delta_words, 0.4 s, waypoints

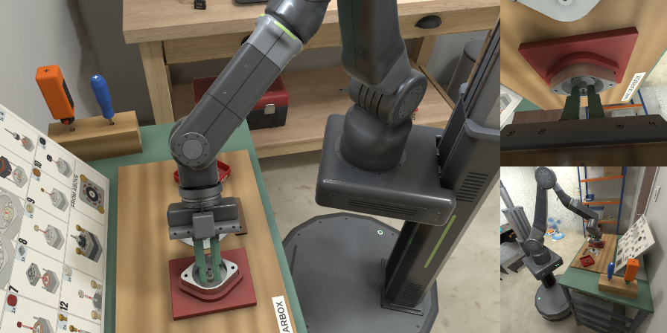R -68 646 364, 8 81 -58, 99 0 14, 11. Base. Camera 1564, 0 73 68, 100 0 0

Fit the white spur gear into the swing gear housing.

R right 0 tipaway 0 open 15
